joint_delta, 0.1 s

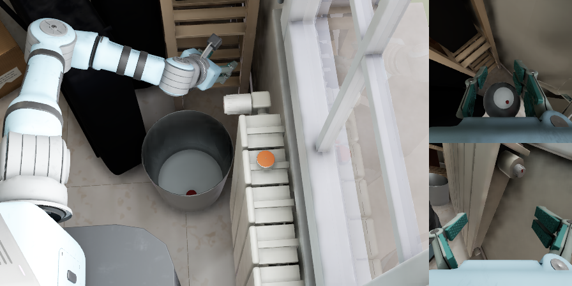R joints 4 44 43 -51 78 -137, 375 -382 664, 61 73 -29, 78 -52 34, 120. L joints -22 68 106 19 -65 -103, 343 575 711, 40 55 -74, 74 -67 -10, 52. Torso joints 199. Camera 286 -86 1844, 3 38 -93, 100 -7 0

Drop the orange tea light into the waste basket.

R500500499500500500500 L532562563556440498500
